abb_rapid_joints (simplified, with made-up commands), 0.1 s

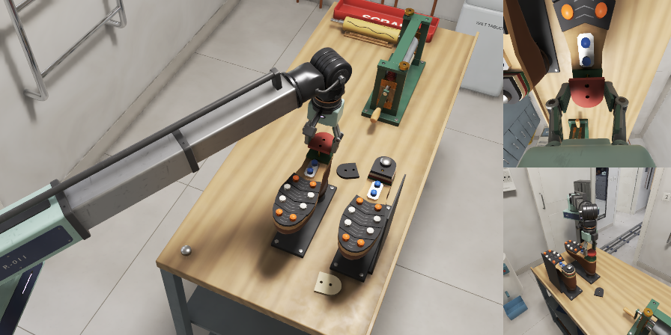R joints -37 100 230 230 0 -100 -35, 772 549 220, 0 0 -100, -95 31 0, 56. Torso joints 623. Base. Camera 740 -410 1210, -10 65 -75, 99 13 -1
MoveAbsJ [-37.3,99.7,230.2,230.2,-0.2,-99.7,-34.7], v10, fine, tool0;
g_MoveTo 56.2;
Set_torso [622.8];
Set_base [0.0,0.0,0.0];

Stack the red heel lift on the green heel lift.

MoveAbsJ [-37.3,99.3,229.6,229.6,-0.2,-99.2,-34.7], v30, fine, tool0;
g_MoveTo 46.5;
Set_base [-0.1,0.1,0.0];
